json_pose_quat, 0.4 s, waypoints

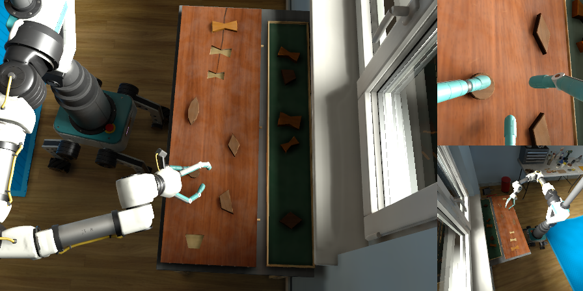R 540 -262 66, 45 44 -78, 88 -35 31, 55, tips 0 -34 200, 29 16 199, -30 17 199. Base. Camera 660 -573 1377, -6 30 -95, 98 22 0
{"arm": {"position": [0.540, -0.262, 0.066], "rotation": [0.044, -0.751, -0.570, -0.330], "gripper": 0.055, "thumb": [0.000, -0.034, 0.200], "index": [0.029, 0.016, 0.199], "middle": [-0.030, 0.017, 0.199]}, "base": [0.000, 0.000, 0.000]}

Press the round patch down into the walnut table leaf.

{"arm": {"position": [0.542, -0.265, 0.050], "rotation": [0.042, -0.751, -0.569, -0.330], "gripper": 0.056}}
